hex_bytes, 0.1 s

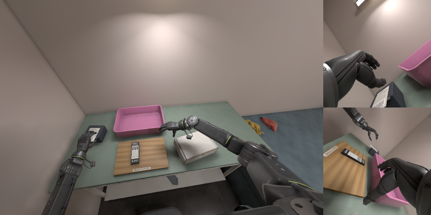R 37 619 408, -34 94 6, -93 -34 16, 81, tips 13 -11 103, 17 89 104, 4 90 106, -11 90 103, -24 88 86. L -415 595 364, 0 59 81, 0 81 -59, 37, tips 13 -15 104, 18 -64 105, 3 -65 105, -10 -65 102, -23 -66 92. Base. Head -9 43. Camera 757, 0 68 73, 100 0 0

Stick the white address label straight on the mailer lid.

80080080080080080000A80080080080080080080080080080080080080080080080080080080080080089780080080080080080080080080080080080080080080080B90A800800800
